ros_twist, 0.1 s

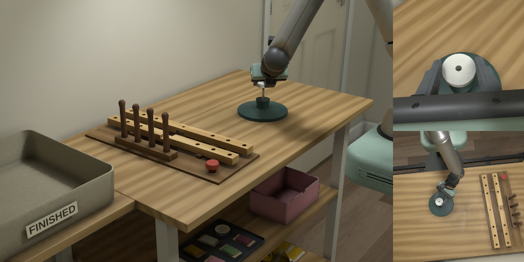R 526 -1 113, 57 -57 -59, -70 -71 0, 47. Base. Camera -408 1398 687, 60 -68 -41, -75 -66 -2

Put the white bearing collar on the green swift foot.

twist: {linear: {x: -0.002, y: -0.002, z: -0.029}, angular: {x: 0.00, y: 0.00, z: 0.00}}
gripper: {position: 0.037}
cmd_vel: {linear: {x: 0.000, y: 0.000}, angular: {z: 0.00}}
